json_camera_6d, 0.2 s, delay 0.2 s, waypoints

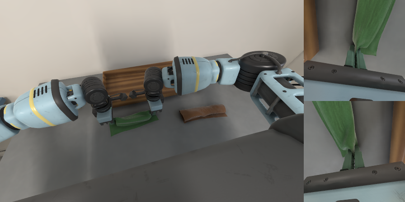R 5 56 570, -1 63 77, -26 -75 61, 4. L -188 96 538, 0 62 78, 25 76 -61, 3. Base. Head -14 52. Camera 501, 0 -62 -78
{"right": {"position": [0.005, 0.056, 0.570], "rotation": [-0.967, 0.195, -0.166, -0.256, -0.750, 0.610], "gripper": 0.004}, "left": {"position": [-0.188, 0.096, 0.538], "rotation": [0.969, -0.195, 0.153, 0.248, 0.756, -0.606], "gripper": 0.003}, "base": [0.000, 0.000, 0.000], "head": [-0.250, 0.901]}

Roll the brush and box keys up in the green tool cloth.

{"right": {"position": [0.005, 0.056, 0.570], "rotation": [-0.966, 0.198, -0.163, -0.257, -0.742, 0.619], "gripper": 0.004}, "left": {"position": [-0.188, 0.096, 0.538], "rotation": [0.969, -0.195, 0.153, 0.248, 0.757, -0.605], "gripper": 0.003}, "base": [0.000, 0.000, 0.000], "head": [-0.250, 0.901]}
